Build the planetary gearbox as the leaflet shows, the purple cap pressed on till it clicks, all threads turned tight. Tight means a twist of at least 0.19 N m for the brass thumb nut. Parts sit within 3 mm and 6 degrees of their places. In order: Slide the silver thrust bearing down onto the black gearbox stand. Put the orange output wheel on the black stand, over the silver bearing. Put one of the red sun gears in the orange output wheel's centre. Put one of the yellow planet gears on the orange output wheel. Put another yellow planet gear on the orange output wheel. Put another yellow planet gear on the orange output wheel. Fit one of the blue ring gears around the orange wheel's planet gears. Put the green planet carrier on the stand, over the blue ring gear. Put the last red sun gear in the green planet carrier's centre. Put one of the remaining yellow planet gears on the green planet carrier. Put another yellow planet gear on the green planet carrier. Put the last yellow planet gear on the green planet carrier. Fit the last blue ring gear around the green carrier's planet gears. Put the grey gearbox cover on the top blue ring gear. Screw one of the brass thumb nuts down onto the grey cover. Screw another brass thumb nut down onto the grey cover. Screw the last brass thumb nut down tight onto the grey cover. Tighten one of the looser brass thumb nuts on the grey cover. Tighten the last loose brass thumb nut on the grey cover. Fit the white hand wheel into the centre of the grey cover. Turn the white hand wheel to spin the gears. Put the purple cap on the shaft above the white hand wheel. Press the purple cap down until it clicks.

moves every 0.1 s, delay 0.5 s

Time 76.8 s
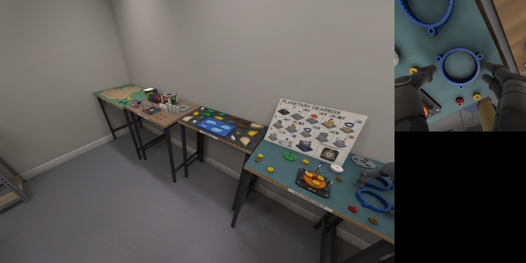C534 R696645339500600500525500403105t500436677i515563678m485563678e674481260

Rt500506500i500496500m500496500
hold
Ri500496500m500496500
Ri500496500m500495500
Ri500496500
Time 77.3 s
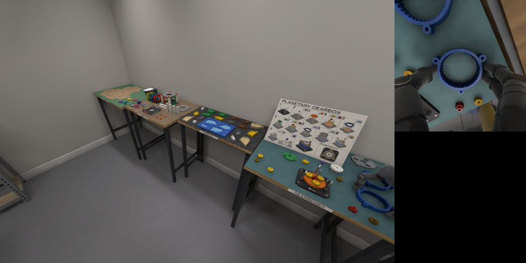C534 R696649339500600500525500403105t500436677i515563678m485563678e675484261

Rt500496500i500496500m500495500
Rt500499500i500500499m500499500
Rt500504500i500499500m500498500
Rt500509500i500496500m500496500
Ri500495500m500495500
R500497499t500508500i500492500m500492500
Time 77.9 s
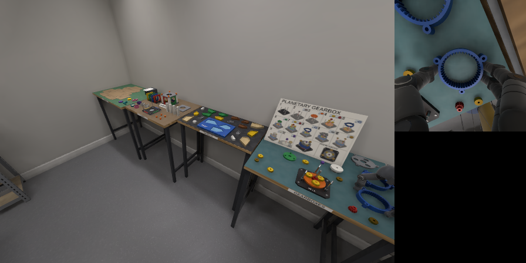C534 R696649339500600500525500403095t500440677i515558678m485558678e675484261

R500495499
R497489500500501500500t500508500
R491483503500502500500
R484478507500504500500
R477475511500507500500
R471472514500509500500
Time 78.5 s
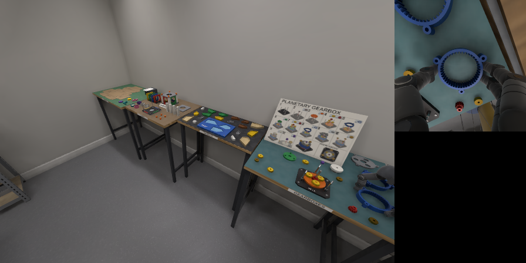C534 R697649339500600500525500403093t500441677i515557678m485556678e675484261

R467469516500510500500e493490503
R464468517500511500500e492490504
R464468517500511500500
R462473518500511501500
R460481520500512501500
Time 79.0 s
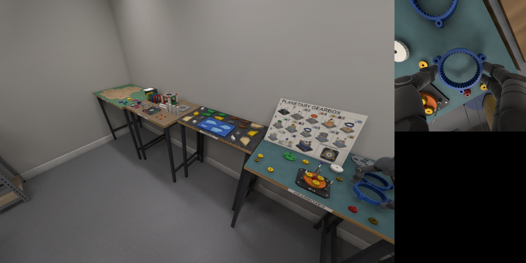C534 R689639343500600500517500401093t500441677i515556678m485556678e672479260

R459490520499513501500
R459495520500513501500
R463499518500511500500
R469502514500509500500e502509522
R479507509500506501500e503510517
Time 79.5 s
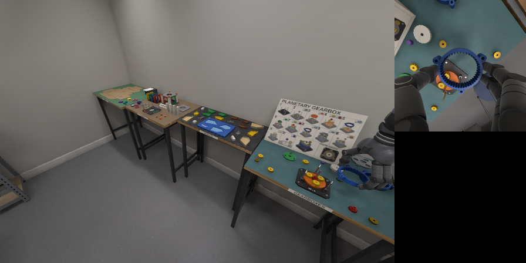C534 R669623353501600501496501400093t500441677i515556678m485556678e668473260

R490512504
R497511500501501500500
hold
hold
R499498499
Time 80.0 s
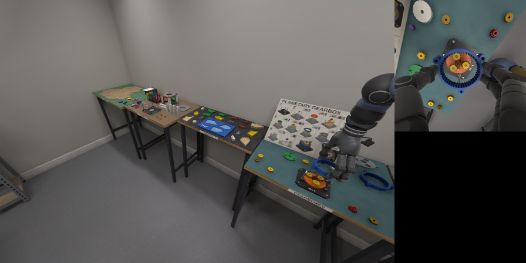C534 R650623362501600500475500403093t500441677i515556678m485556678e668476271

hold
R500499500500499501500
R500501500
R499502500500499501500
R499503500
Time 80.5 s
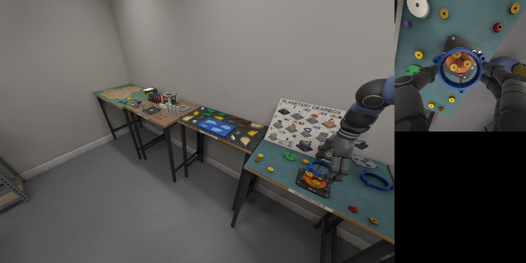C534 R648627363500600500473500404093t500441677i515556678m485556678e669478274

R499506500
R499509499
R499512499
R499513499
R499514499
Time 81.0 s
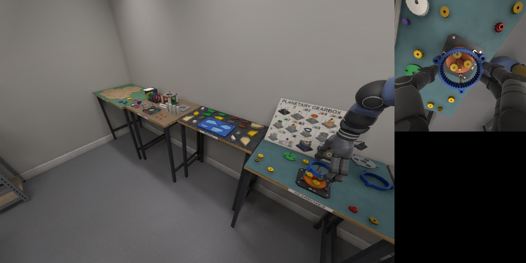C534 R648628363499600500475500403093t500441677i515556678m485556678e670479274

R499514499
R499512499
R499510499
R499507499
R499505499
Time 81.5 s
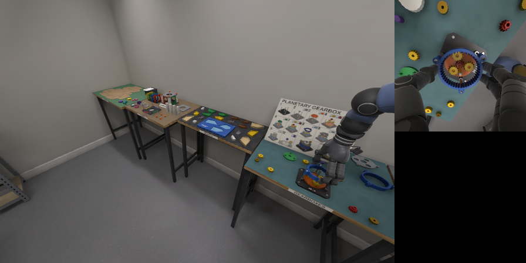C534 R648635364499600500475500403093t500441677i515556678m485556678e672484277

R499503499
hold
hold
hold
Rt500504500i500497500m500496500
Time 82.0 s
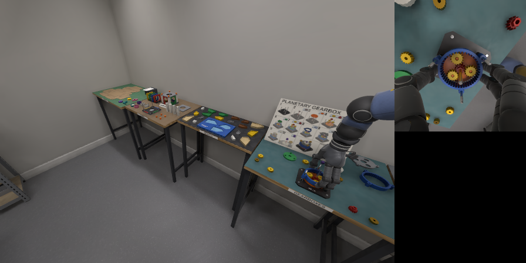C534 R648642364499600500474500403093t500441677i515556678m485556678e674488279

Rt500501500i500500501m500500501
Rt500498500i500502500m500502500
Rt500497500i500503500m500503500
Rt500497500i500503500m500503500
Ri500502500m500502500
Ri500502500m500502500
hold
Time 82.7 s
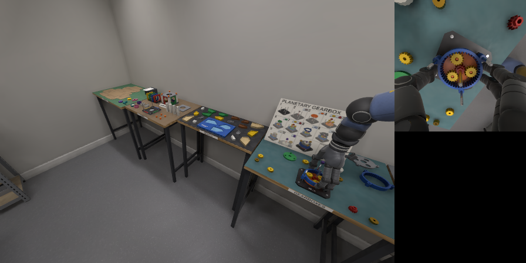C534 R648643364499600500474500403095t500440677i515558678m485557679e674489280

R500493498
R500483498
R499474499
R499468499e490481493
R499467500e490481493
R499470499e492486493
R499479499e496493495
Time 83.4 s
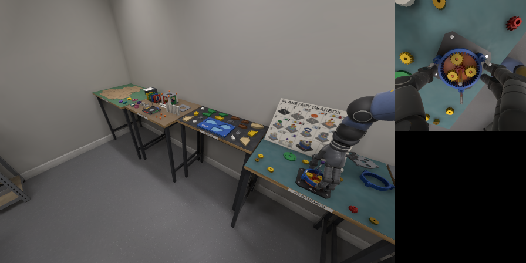C534 R648641363499600500475500403101t500437677i515561678m485560679e674488279

hold
hold
R499499499
hold
R499494502t500510500i500492500m500493500
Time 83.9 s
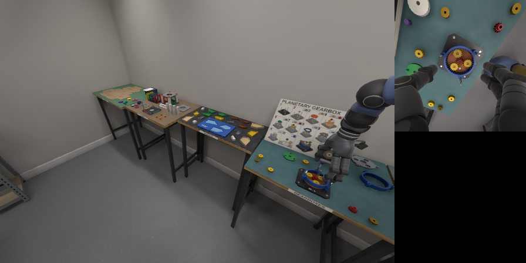C534 R648626363499600500475500403101t500437677i515561678m485560679e670479274

R498488509t500513500i500489500m500489500
R497487519500499499500i500489500
R496492530500498499500t500506500i500488500m500489500
R495498538500497500500t500503500i500488500m500488500
R495501544500497500500t500510500i500488500m500488500
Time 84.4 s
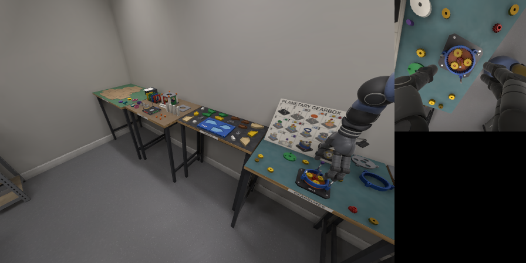C534 R648625364499600500475500403101t500437677i515561678m485560679e669478273

R495508544501497500500t500511500i500495500m500495500
R495518541501497500500t500501500e490515544
R495524537501498500500t500505499i500493499m500493499
R495525535502498499500i500497500m500497500
R496523531502498499500t500510499i500495499m500494499
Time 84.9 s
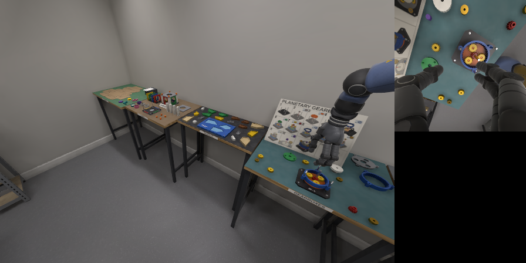C534 R647622379499600499478499402070t500450677i515543678m485543679e665477284

R497520526501498500500t500502500i500501500m500501500
R498516517
R498515509502499500500
R499510503
R500504500
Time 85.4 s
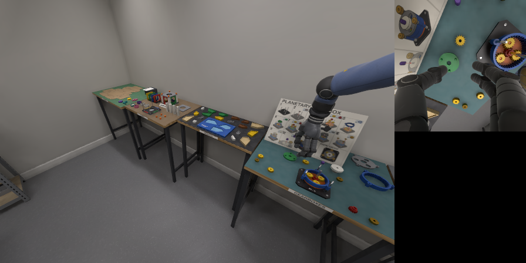C534 R644633401500600499482499402053t500461676i515536678m485536678e658484307

R499499499
hold
hold
R500504498
R501510498
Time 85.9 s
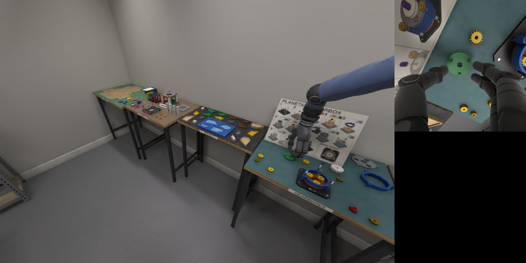C534 R643642408500600500484500401052t500462676i515536678m485537678e655490317

R500513498
R499513499
R499508499
hold
hold
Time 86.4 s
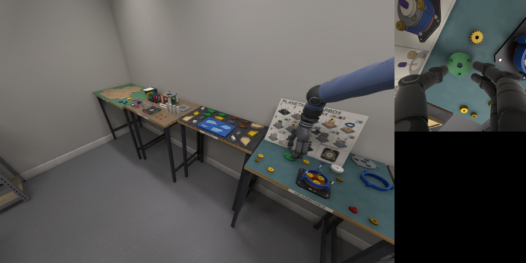C534 R644644408500600500484500401052t500462676i515536678m485537678e656491318

hold
Rt500503500i500496500m500496500
Rt500504500i500495500m500495500
Rt500504500m500495500
Rt500504500i500501500m500495500
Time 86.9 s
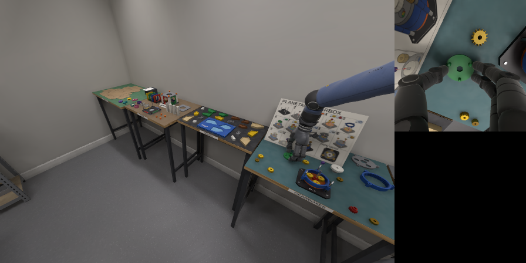C534 R644648408500600500484500401052t500462676i515536678m485537678e657494319

Rt500504500m500496500
Rt500506499i500494499m500495499
Rt500521493i500481495m500483495
Rt500535486i500471491m500472490
Rt500537484i500471490m500471489
R500498499t500535485i500473491m500472490
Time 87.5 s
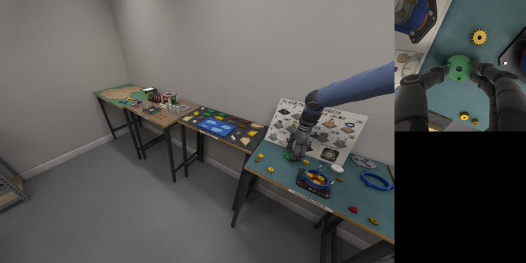C534 R644648408500600501484501401045t500466676i515534678m485532678e657494319

R499497499t500533486i500474491m500473490
R499495499t500532487i500475492m500474491
R499492498m500475491
R500487493t500531488i500476493
R500481487m500475492
R501476478500501500500m500476492
R502473470500502500500t500530488
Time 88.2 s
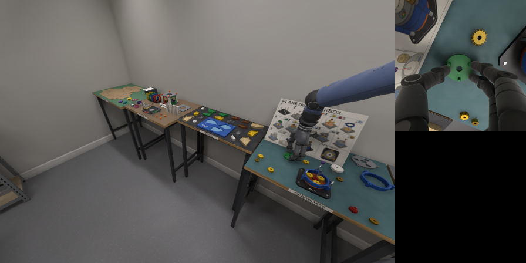C534 R644648408500600500484500401042t500467676i515532678m485531678e657494319

R503471465499503500500i500477493
R502470463499503500500
R502469462499503500500
R503469461499503500500e506484462
R503475460499503500500e505486464
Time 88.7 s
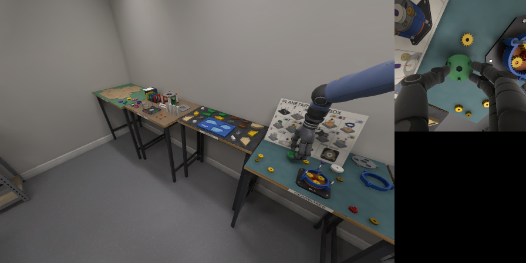C534 R644639401500600501483501401042t500467676i515532678m485531678e659489312

R503483458e506490465
R503491461499502500500
R503497466499503500500
R502504475
R500508485
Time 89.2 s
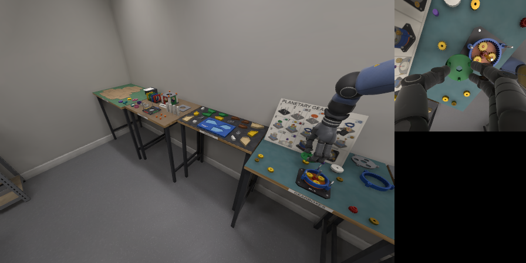C534 R646624381500600501478501403042t500466676i515532678m485531678e665480289

R499506493
hold
hold
hold
hold
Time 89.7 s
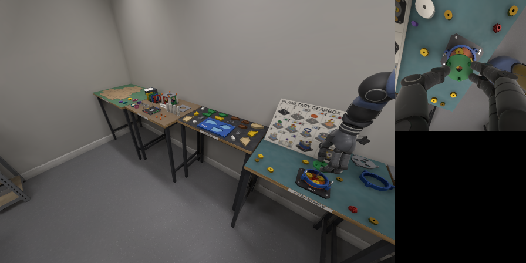C534 R648623364500600501474501403042t500466676i515532678m485531678e669477272

R499501499499501500500
R499503499
R499505499
R499506499
R499509499
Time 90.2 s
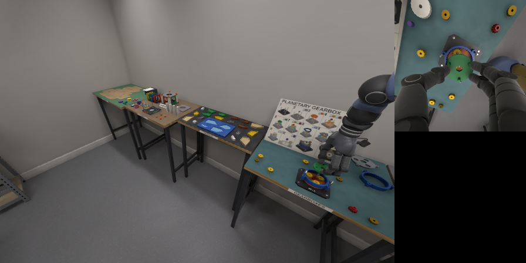C534 R648624363500600500474500403042t500466676i515532678m485531678e669478272

R500513499
R500516499
R499516498
R499513498
R499509499
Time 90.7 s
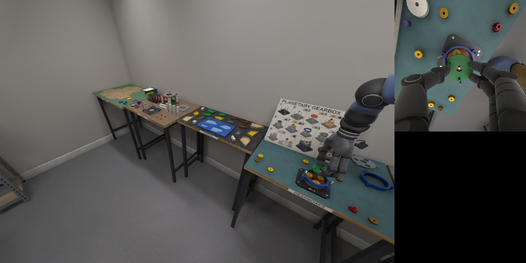C534 R648627363500600499473499404042t500466676i515532678m485531678e670479274

R499506499
R499504499
hold
hold
hold
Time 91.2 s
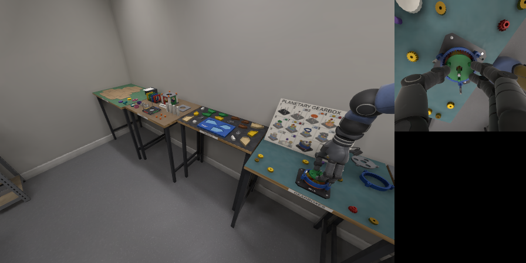C534 R648636363500600499473499404042t500466676i515532678m485531678e672485277

hold
R499500500
hold
hold
hold
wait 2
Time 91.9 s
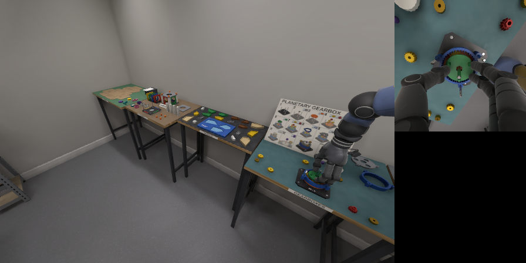C534 R648638363500600499473499404042t500467676i515532678m485531678e673486278

R499501499
R500503499
R500502499
hold
hold
hold
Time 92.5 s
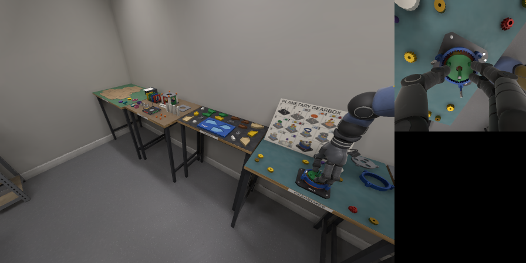C534 R648638363500600499473499404042t500467676i515532678m485531678e673487278

hold
Rt500530489
Rt500523492i500482495m500482494
Rt500509497i500494498m500494498
Rt500497500i500503500m500504500
Rt500495500i500505500m500506500
Ri500505500m500507500
Rm500504500
Ri500502500
R499498499i500501501
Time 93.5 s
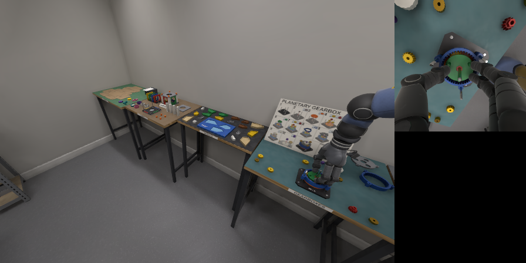C534 R648640363500600499473499404043t500466676i515532678m485531678e674487279

R499492499t500498501m500503501e498496499
R499484499
R499476499m500501500
R499473499t500501500m500499500
R499474499
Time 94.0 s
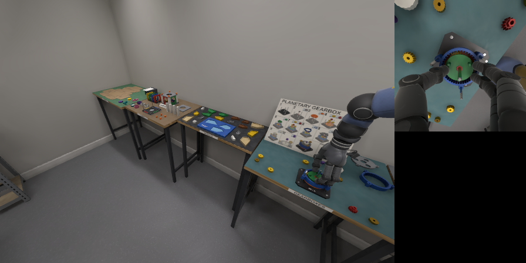C534 R648639363500600499473499404050t500463676i515536678m485535678e674487279

R499478499
R499486499
hold
hold
hold
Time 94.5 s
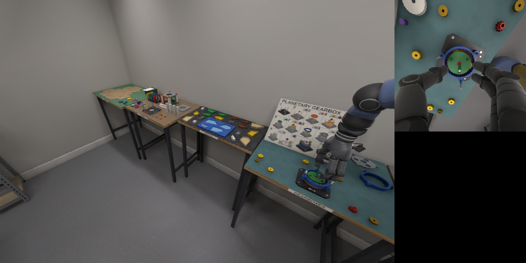C534 R648629363500600500473500404053t500461677i515537678m485537678e671481275

hold
Rt500494502i500506502m500506502
Rt500477505i500523504m500523504
Rt500459503i500541502m500541502
Rt500455498i500543498m500543498
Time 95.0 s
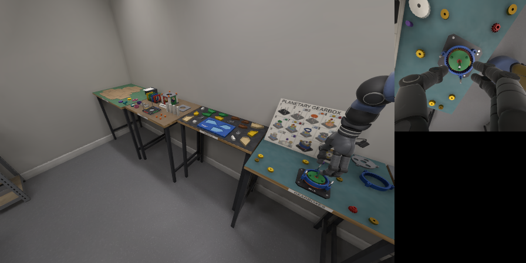C534 R648625363500600499473499404052t500462677i515537678m485537678e669478273

Ri500531496m500531496
Rt500482495i500517496m500517496
Ri500507498
hold
Rt500503500i500498500m500497500
R502499495501502500500t500513500i500489500m500488500
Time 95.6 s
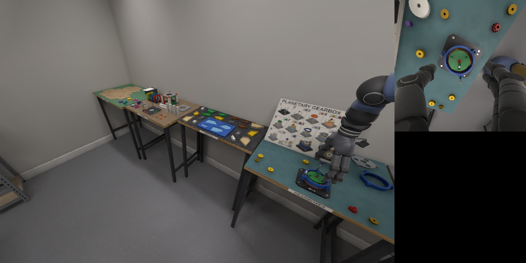C534 R648625363500600499473499404127t500424681i515574682m485573682e669478273

R504500491501504500500i500489500
R504501489500504500500t500511499i500490499m500490499
R505501489500504500500t500508499i500490499m500490499
R506503487500504500500t500507500i500489500m500489500
R508505484500505500500t500506500i500489500m500488500
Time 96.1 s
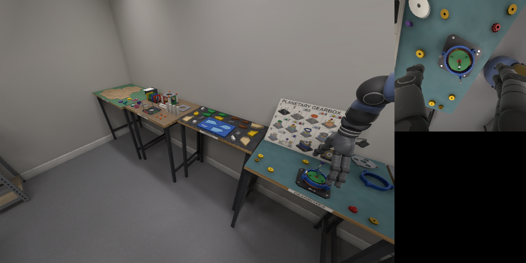C534 R648625363500600499473499404152t500408677i515590678m485589678e669478273

R508506483500506499500t500506500i500488500m500487500
R508505483500506499500t500507500i500489500m500488500
R509507483500506500500t500508500i500488500m500488500e503502492
R510509482500507500500t500508500i500488500m500488500e504503491
R510511481500507500500t500509500i500488499m500488496
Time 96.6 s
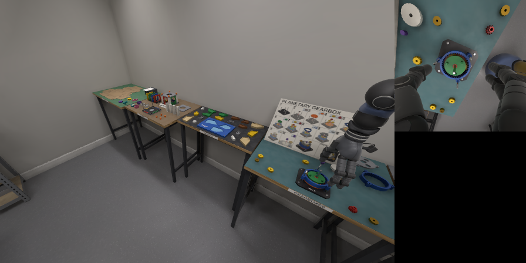C534 R651627358499600500466500406123t500425676i515571678m485570678e671479267

R509511481500507500500t500509500i500488494m500488491
R509510481500507499500t500510500i500488488m500487484
R508509483500506499500t500509500i500487484m500488486
R508509483500506500500t500511496i500489488m500489491
R508510484500506500500t500512490i500490494m500490497
